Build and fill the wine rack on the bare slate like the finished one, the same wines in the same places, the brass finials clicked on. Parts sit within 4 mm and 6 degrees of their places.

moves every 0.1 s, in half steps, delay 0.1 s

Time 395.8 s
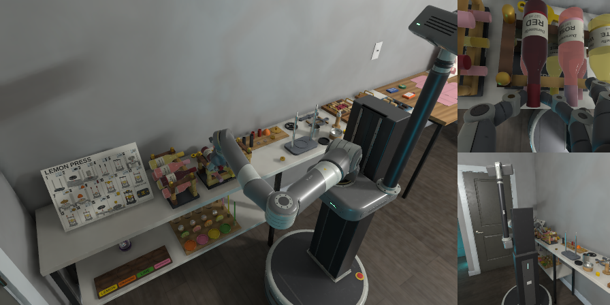C538 R489737527491590543586485549016t500479674i530595676m500518677r470595676e544687412

hold
R502500501
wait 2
R499500502t500519492m500471486
Rt500507498m500489497
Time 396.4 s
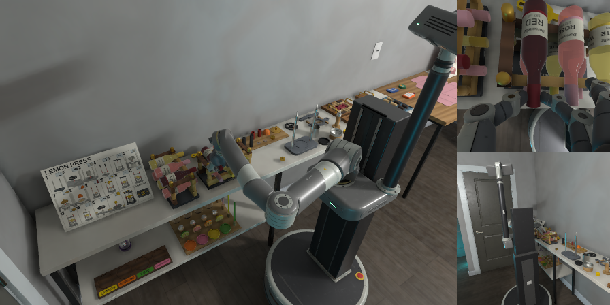C538 R489737526491590543586485549016t500479674i530595676m500518677r470595676e544687412

Rt500499500m500501500
Rt500498500m500502500
Rt500497500m500503500
Rt500497500m500503500
hold
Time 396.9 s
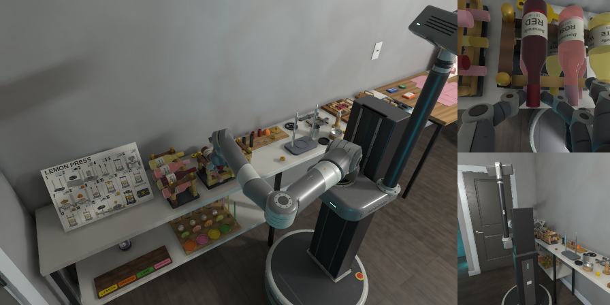C538 R489737527492590543586485549023t500475675i530595676m500522677r470595676e544687412

hold
hold
Rt500499500i500512494m500502500r500512493
R500496500
R500474500i500514492m500502500r500514492
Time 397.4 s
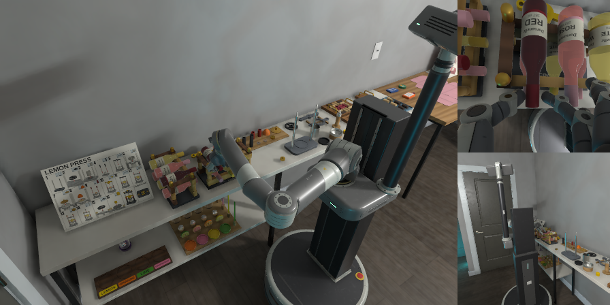C538 R489737527492590543586485549028t500473675i530601673m500524677r470601673e544686412

R503448497t500495500i500514491m500505500r500512492
R513428481t500487501i500513490m500513501r500512492
R520416464t500480501i500511491m500519501r500512491e528452473
R524418459i500505496e533458471
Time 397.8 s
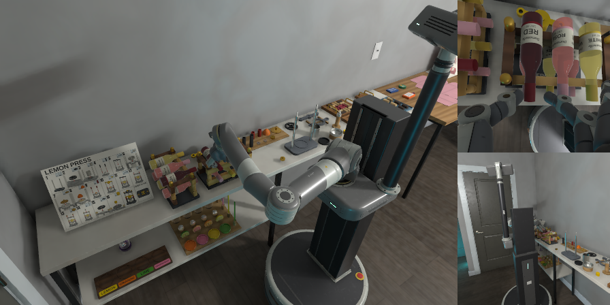C538 R490727525491590543586485549038t500468675i530617663m500530678r470614665e545679411

R523428463t500490500i500509492r500506495e528462478
R517448474i500505496e522470484
R510468482i500505496
R505486491r500501499
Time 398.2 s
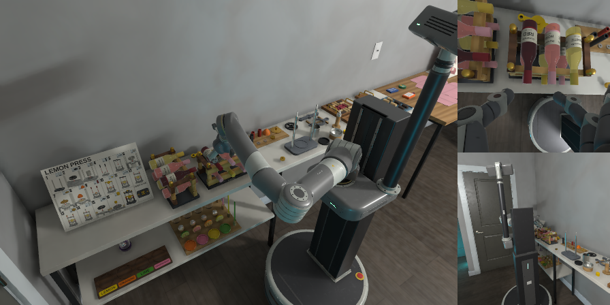C538 R494711517491590543586485549068t500453676i530622659m500545679r470623658e551671406

hold
hold
hold
hold
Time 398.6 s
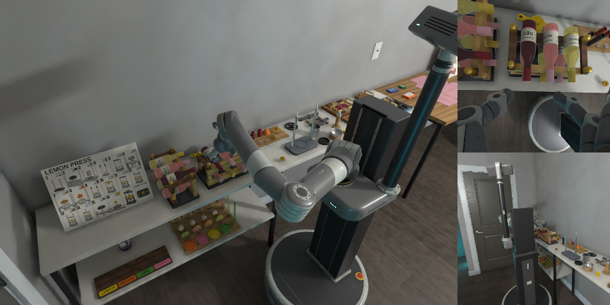C538 R495710516492590543586485549069t500453676i530623658m500545678r470624657e552670405

hold
hold
hold
hold
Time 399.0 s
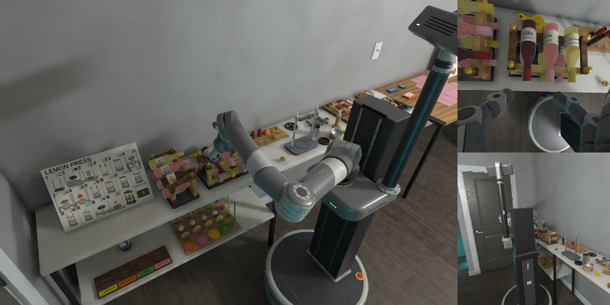C538 R495710516492590543586485549069t500453676i530623658m500545678r470624657e552670405

hold
hold
hold
hold
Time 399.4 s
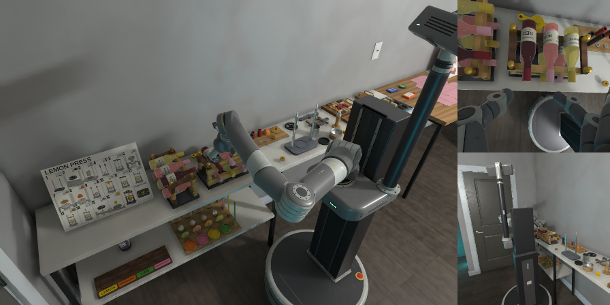C538 R495710516492590543586485549069t500453676i530623658m500545678r470624657e552670405

done
